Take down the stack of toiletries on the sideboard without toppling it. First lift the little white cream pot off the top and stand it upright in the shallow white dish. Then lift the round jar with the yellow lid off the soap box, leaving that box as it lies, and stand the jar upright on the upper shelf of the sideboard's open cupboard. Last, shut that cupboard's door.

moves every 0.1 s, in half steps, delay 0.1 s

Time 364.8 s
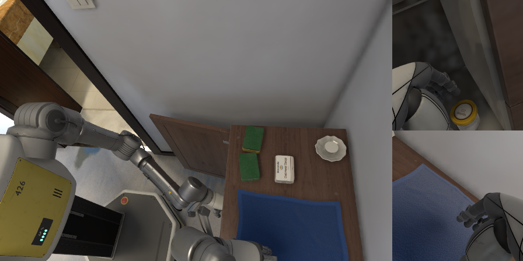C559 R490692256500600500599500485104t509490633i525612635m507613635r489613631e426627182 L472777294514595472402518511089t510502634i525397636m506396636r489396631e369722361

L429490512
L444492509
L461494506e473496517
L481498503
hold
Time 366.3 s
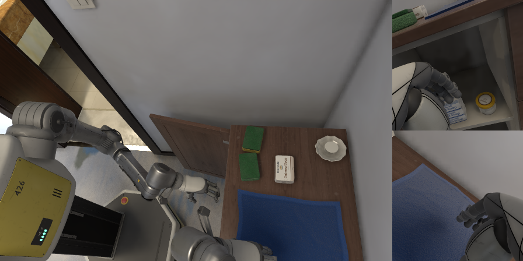C559 R490693256500600500599500485104t509490633i525612635m507613635r489613631e426627182 L451750308517595475402514488076t511496634i525405636m506404636r489405631e347722369

L487402551500470504500t501496500i500505500m500505500r500505500
L487402551500470504500t501496500i500505500m500505500r500505500e530506481
L490406559500470504500t501496500i500505500m500505500r500505500
L492412569500468504500t501496500i500505500m500505500r500505500
L493428583500466507500t501495500i500505500m500505500r500505500
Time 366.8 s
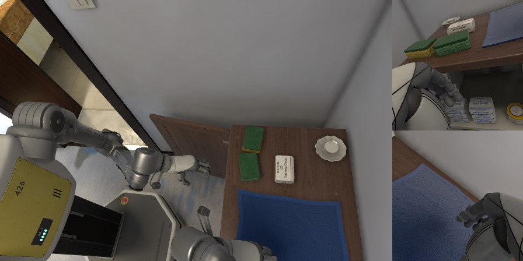C559 R490693256500600500599500485104t509490633i525612635m507613635r489613631e426627182 L449724322520596479408511462062t512490634i525412636m506411636r489412631e351723365

L498446594500466507500t501495500i500505500m500506500r500505500e544496503
L502468603502466506500t501495500i500505500m500506500r500505500e532492517
L505484608502468506500t501496500i500505500m500506500r500505500e521492525
L508494613500468504500t501496500i500505500m500506500r500505500e513492527
L508500613500468504500t501496500i500505500m500506500r500505500e509490530
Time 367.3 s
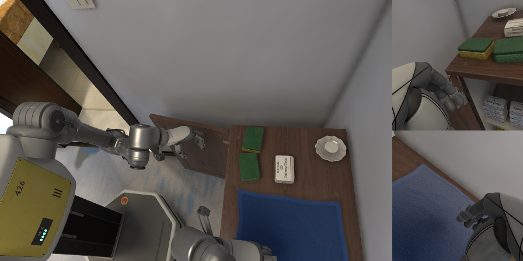C559 R490693256500600500599500485104t509490633i525612635m507613635r489613631e426627182 L449712347520597484423506437047t513483634i525420636m506420636r489420631e357722367

L508504613502470503500t501496500i500505500m500506500r500505500e509490530
L509504615502470503500t501496500i500505500m500506500r500505500e512488530
L508504613502470503500t501496500i500505500m500506500r500505500e515486531
L510506612500468504500t501496501i500505500m500506500r500505500e518486529
L508516609502466506500t501496501i500506500m500506500r500505500e518488524
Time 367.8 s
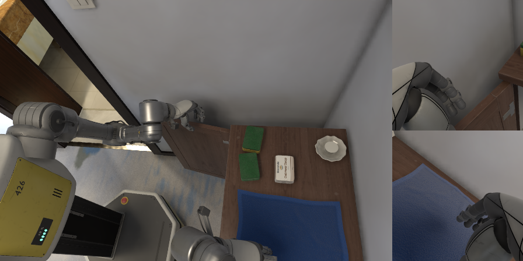C559 R490692256500600500599500485104t509490633i525612635m507613635r489613631e426627182 L451712377520597489442503418032t514477634i525428636m506430636r489428631e359720375

L507528600502466506500t501495500i500506500m500506500r500505500e515492516
L506554572502466503500t501493500i500506500m500506500r500505500e505502497
L502576541502468503500t501493500i500506500r500505500e496510479
L499578513502474503500t501494500i500505500r500505500e492512469
L497566499501480502500t501494500e493510471
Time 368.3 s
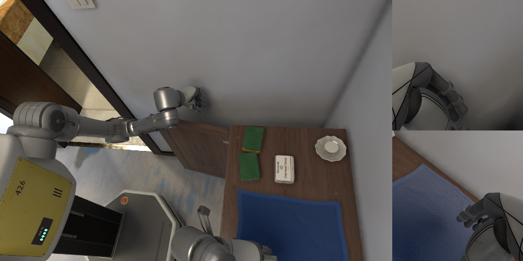C559 R490693256500600500599500485104t509490633i525612635m507613635r489613631e426627182 L453722399518598494468500405015t515469635i525437636m506439636r489436631e360719376

L498542497501488502500t501494500
Lt501494500
Lt500496499i500502499m500501499
Lt500498500i500500499
L497500495t500499500i500499500
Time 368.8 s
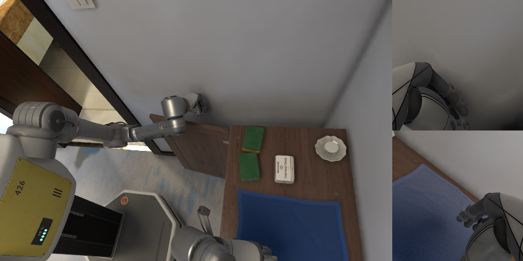C559 R490693256500600500599500485104t509490633i525612635m507613635r489613631e426627182 L453732399517599496478500403004t517460634i525441635m506440636r489439631e359720372

L487502475501502497500
L472502452501502494500
L456504431499504491500m500499500
L446506418499506487500e429514455
L445512409496508483500e414508458
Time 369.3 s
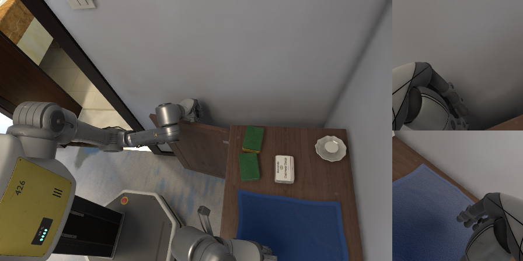C559 R490693256500600500599500485104t509490633i525612635m507613635r489613631e426627182 L448731391521598496476501403000t518455633i525439635m506440635r489439631e352723367

L448514403499508479500t499507502e409498480
L462512399499508479500e428490503
L477512396498508482500t500501500e454492503
L495512394498508485500e481500486
L505510392496508486500e505502492
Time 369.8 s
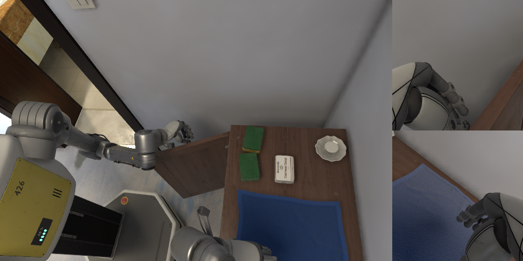C559 R490692256500600500599500485104t509490633i525612635m507613635r489613631e426627182 L438734366536593494470505405005t517460635i525439636m506439635r489439631e332722362

L518510394498508485500e522506493
L527510397498508485500e540506500
L535510402498508485500e547510489
L540510410498508485500e548510479
L544510420496508486500e558508491
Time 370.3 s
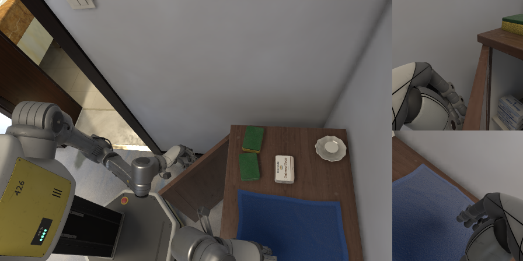C559 R490692256500600500599500485104t509490633i525612635m507613635r489613631e426627182 L443736339548587490465509407004t517459634i525439636m506439635r489439631e338723359

L546508431496508486500e563506498
L547508444499506487500e556504491
L548508448500506488500e549504481
L545506455498506489500e555500493
L543506463497504492500e559496507
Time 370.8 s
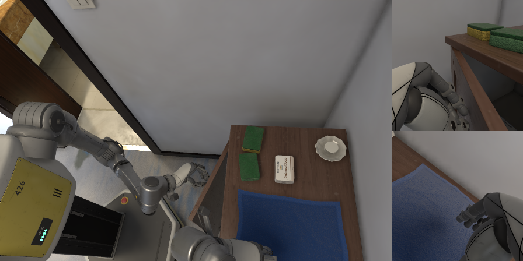C559 R490692256500600500599500485104t509490633i525612635m507613635r489613631e426627182 L456737321557581486461512409004t517459634i525439636m506439635r489439631e351725355

L539504473497504492500e553494505
L534504476498504494500e539498494
L528504480498504494500e529500489
L524502485500502496500e524498489
L519502488500502496500
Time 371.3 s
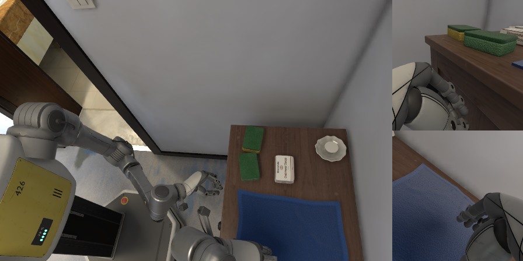C559 R490693256500600500599500485104t509490633i525612635m507613635r489613631e426627182 L467738312562577483459514410004t517459634i525439636m506439635r489439631e363724355

L514502491
L506500494
hold
L498502501
hold
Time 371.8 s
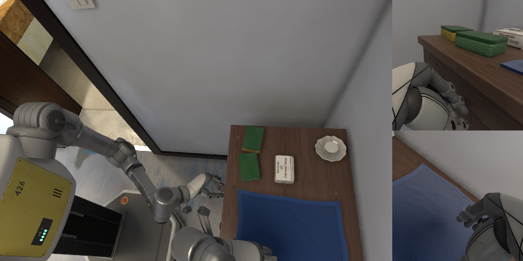C559 R490693256500600500599500485104t509490633i525612635m507613635r489613631e426627182 L470738310563576483458514410004t517459634i525439636m506439635r489439631e365724354

hold
hold
L481494503t499504500i500496500m500496500r500496500
L461486506t499507500i500493500m500493501r500492500
L443478508t498510500i500490500m500490501r500489500e465502513
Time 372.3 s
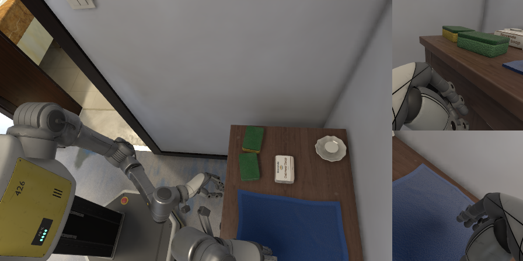C559 R490693256500600500599500485104t509490633i525612635m507613635r489613631e426627182 L468738311563576483458514410008t517461634i525438635m506437635r489437631e364724354

L436474507t498511500i500489500m500489500r500489500e460502516
L437476509t498511500i500489500m500489500r500489500e460502511
L443478508t498511500i500489500m500489500r500489500e461500510
L452482507t498511500i500489500m500489500r500489500e469498508
L463488505t498511500i500489500m500489500r500489500e477498505
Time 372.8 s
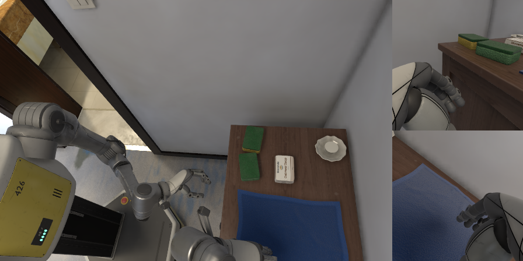C559 R490692256500600500599500485104t509490633i525612635m507613635r489613631e426627182 L453731313563576482458514410041t514478634i525420635m506420636r489420631e353725358

L479494504t498511500i500489500m500489500r500489500
Lt498511499i500489500m500489500r500489500
Lt498511499i500489500m500489500r500489500
Lt498511500i500489500m500489500r500489500
Lt498511500i500489500m500489500r500489500
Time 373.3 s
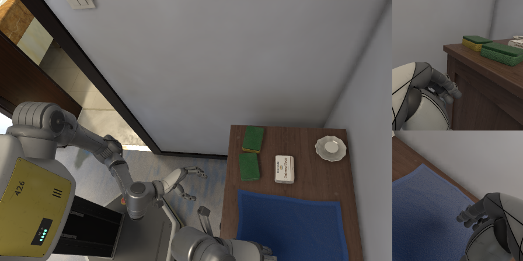C559 R490693256500600500599500485104t509490633i525612635m507613635r489613631e426627182 L449730314563576483458514410080t511497634i525401636m506401636r489400632e349724359

Lt498511500i500490500m500489500r500490500
Lt499510499i500491500m500490500r500490500
hold
Li500498499
hold
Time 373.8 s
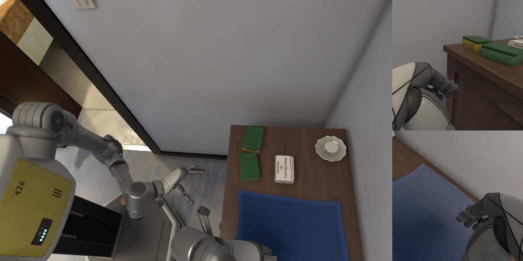C559 R490693256500600500599500485104t509490633i525612635m507613635r489613631e426627182 L449730314563576483458514410104t509510633i525389635m506388636r489387632e349724359

hold
Li500496499
hold
hold
hold
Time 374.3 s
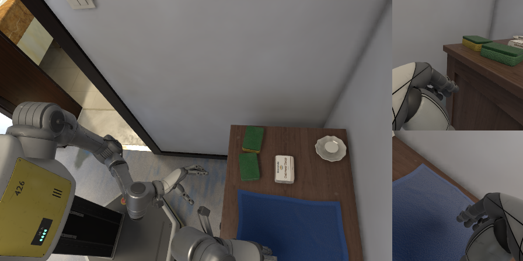C559 R490693256500600500599500485104t509490633i525612635m507613635r489613631e426627182 L449730314563576483458514410104t509510633i525388635m506387636r489387632e349724359

hold
hold
hold
hold
hold
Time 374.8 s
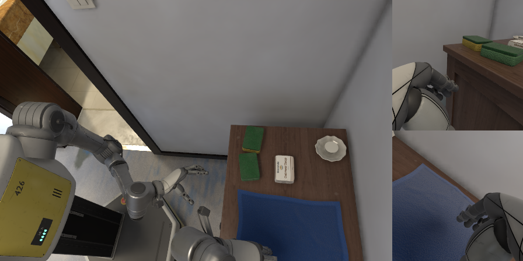C559 R490693256500600500599500485104t509490633i525612635m507613635r489613631e426627182 L449730314563576483458514410104t509510633i525388635m506387636r489387632e349724359

hold
hold
hold
hold
hold
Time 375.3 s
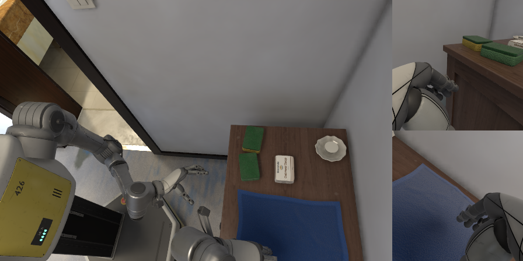C559 R490693256500600500599500485104t509490633i525612635m507613635r489613631e426627182 L449730314563576483458514410104t509510633i525388635m506387636r489387632e349724359

done
